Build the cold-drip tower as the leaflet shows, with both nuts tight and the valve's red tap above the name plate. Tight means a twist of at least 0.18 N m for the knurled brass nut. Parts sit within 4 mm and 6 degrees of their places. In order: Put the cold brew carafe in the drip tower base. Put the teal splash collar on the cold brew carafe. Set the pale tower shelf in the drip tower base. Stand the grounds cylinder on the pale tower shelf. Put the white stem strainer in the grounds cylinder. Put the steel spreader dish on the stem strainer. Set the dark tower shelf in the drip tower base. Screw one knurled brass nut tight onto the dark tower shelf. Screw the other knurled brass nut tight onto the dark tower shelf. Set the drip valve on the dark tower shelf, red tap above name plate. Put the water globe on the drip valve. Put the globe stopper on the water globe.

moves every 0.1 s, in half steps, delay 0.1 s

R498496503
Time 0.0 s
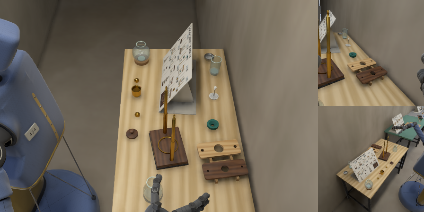C549 R518777398552515584585488449152t500408677i515590678m485590678e393837314

R498494503
R499488502e497492500
R499478502e496480499
R498468503e496470499
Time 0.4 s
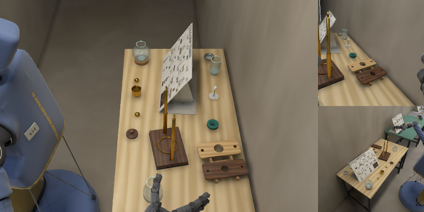C549 R518775398552514584585488449152t500408677i515590678m485590678e393835314

R498460503e498464499
R499450504e501458498
R499446504e502454497
R499452502e498458499
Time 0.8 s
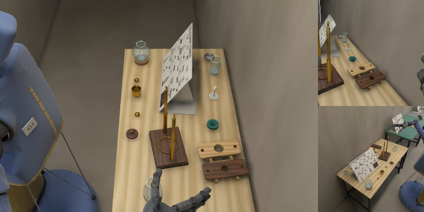C549 R518766398552514584585488449152t500408677i515590678m485590678e394829314

R499458502e496462499
R498458503e496462499
R498458503e497462500
R499456502e497460500
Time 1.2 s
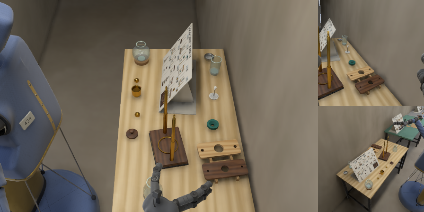C549 R518756398552514584585488449152t500408677i515590678m485590678e394817314

R498458503e496460499
R498456503e496460499
R498454503e498460499
R499456502e498460499
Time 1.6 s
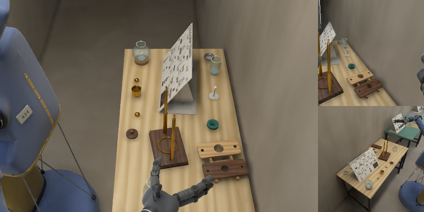C549 R518748398552514584585488449152t500408677i515590678m485590678e394810314

R498462503e496464499
R498462503e494464501
R498456503e497460500
R498454503e498458499
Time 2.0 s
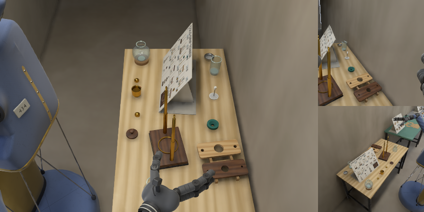C549 R518738398552514584585488449152t500408677i515590678m485590678e394799314

R499458504e497460498
R500460503e496462499
R499456502e497460500
R498456503e496460499
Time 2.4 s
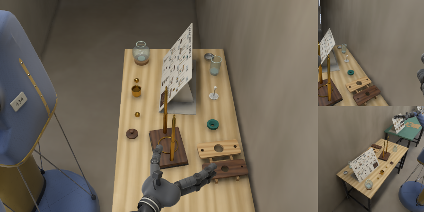C549 R518729398552514584585488449152t500408677i515590678m485590678e394790314

R498456503e496460499
R498460503e496462499
R498466503e493466500
R498474503e492472501
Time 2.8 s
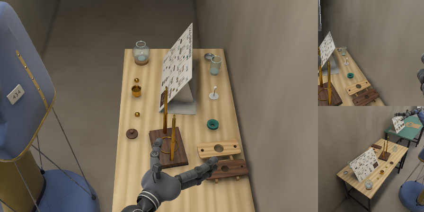C549 R518722398552515584585488449152t500408677i515590678m485590678e394784314

R498484503e494484501
hold
hold
hold
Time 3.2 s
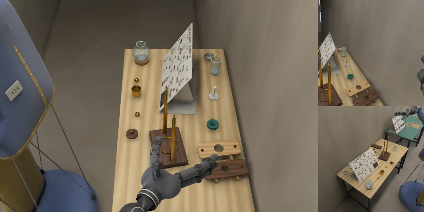C549 R518720398552515584585488449152t500408677i515590678m485590678e393780314

hold
hold
B499504500
B497512500
B495520500
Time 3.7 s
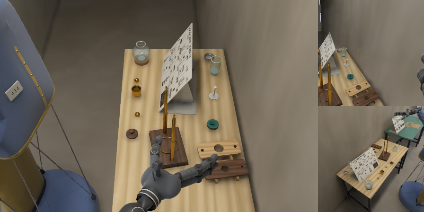C549 R518720398552514584585488449152t500408677i515590678m485590678e393780315

B494528500
B492537500
B490544499
B488550499
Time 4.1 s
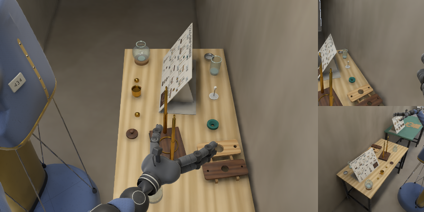C549 R518720411552514584585488449152t500408677i515590678m485590678e394780328

B487556500
B486561500
B485563500
B485565500
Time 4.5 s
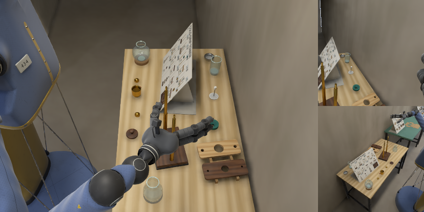C549 R517720436553515584585488449152t500408677i515590678m485590678e393780352

B485567499
B484567499
B484565500
B486562500
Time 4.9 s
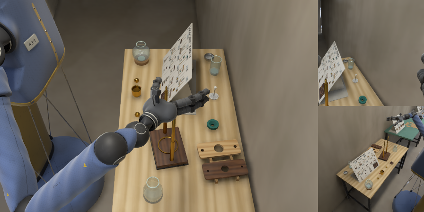C549 R517720465553515584585488449152t500408677i515590678m485590678e392780382

B487559500
B487554500
B489548499
B491541499
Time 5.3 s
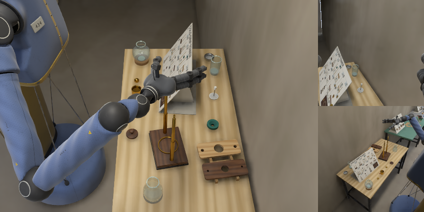C549 R516720492553515584585488449152t500408677i515590678m485590678e392780409

B492533500
B494525500
B496516500
B498507500
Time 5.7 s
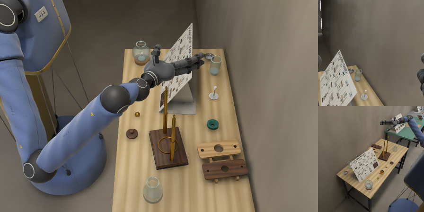C549 R516720507553515584585488448152t500408677i515590678m485590678e391780424

hold
hold
hold
hold
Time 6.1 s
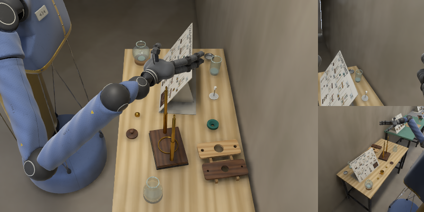C549 R516720508553514584585488448152t500408677i515590678m485590678e391780426

hold
hold
hold
R494506491490488493500
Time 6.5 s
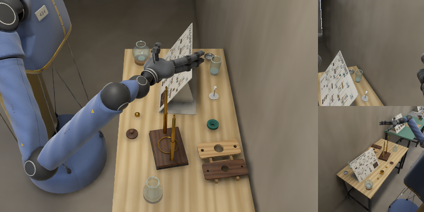C549 R516719509553515584585488448152t500408677i515590678m485590678e391780426

R492514481482476487500
R486522475481472486500e487430448
R478526476479472484500e476418439
R469530472479472484500e471412438
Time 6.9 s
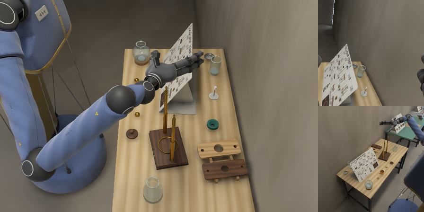C549 R514724505540521589590474466152t500408677i515590678m485590678e389767416

R465534474479472484500t500504500i500496500m500496500e474414445
R463536472479472484500t500512500i500488500m500488500e476410449
R462538474479472484500e476402452
R460540473478472486500t500510499i500489499m500489499e480400457
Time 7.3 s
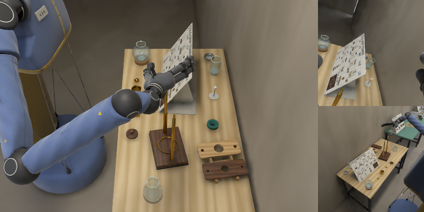C549 R507731499526529592591461487150t500413677i515585679m485585679e385753408

R456542472478472486500t500508499i500489499m500489499e485402464
R456542472479472484500t500507500i500489500m500489500e487408470
R458540473479472484500t500506500i500488500m500488500e494414478
R458542473478472486500t500506500i500487500m500487500e502428487
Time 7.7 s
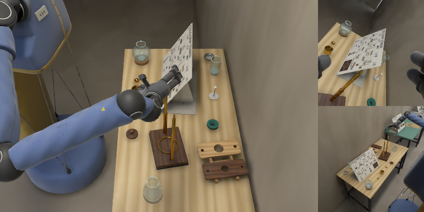C549 R497742493510541591585450513123t500425676i515570678m485570678e380732400

R462542474478474486500t500507500i500488500m500488500e509440492
R465544474478472486500t500508500i500488500m500488500e514438495
R466544472478472486500t500509500i500488500m500488500e516432495
R468544469478472486500t500509500i500488500m500488500e517434498
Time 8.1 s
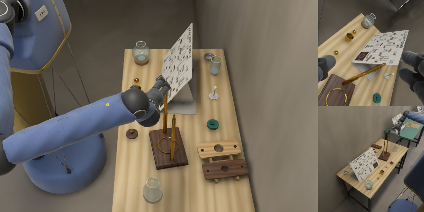C549 R489752486498554584574444538101t500433677i515556678m485556678e380718397

R471546468476472485500t500509500i500495500m500495500e517440500
R477548468476472485500t500510500i500495500m500495500e520444503
R480550467476472485500t500510500i500498500m500498500e521450506
R484550465478472483500t500510500e522450507
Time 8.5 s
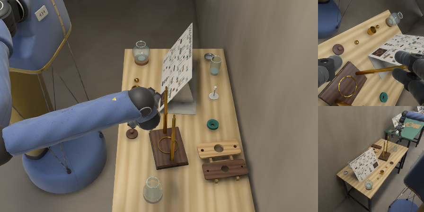C549 R482765477487569571554444563078t500446677i515546678m485546678e383702397

R488550463478472483500t500504500i500495500m500495500e524448508
R493554462476472485500t500502500i500499500m500499500e526450509
R497556460476472485500t500505500i500496500m500496500e524452511
R502554454478472483500t500502500i500502500m500502500e525454514
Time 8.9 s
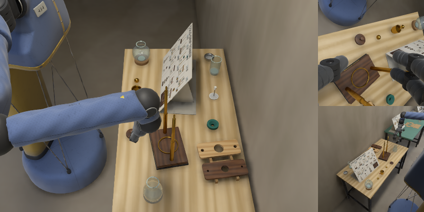C549 R480778468482580557532450580069t500452677i515543678m485543678e388692398

R507550450476470482500e526442515
R511554453476472482500i500502500m500502500e532456517
R512558454478472483500e524480511
R515558451478472483500
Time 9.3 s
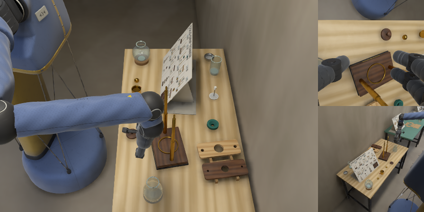C549 R482791456482590540507461592068t500454677i515544678m485544678e393682401

R515560446478474483500
R517556445478474483500
R517552445476472482500
R519542449477472480500
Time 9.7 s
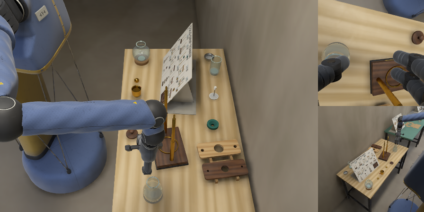C549 R485803444486596524487474596068t500454677i515544678m485544678e395683402

R518536453479474482500
R514532465478474483500
R507530480478474483500
R502518494487482488500
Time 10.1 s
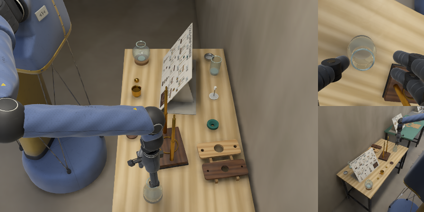C549 R489811433495600506464492593068t500454677i515544678m485544678e395684402

R499504502495494494500
hold
R501498506
hold
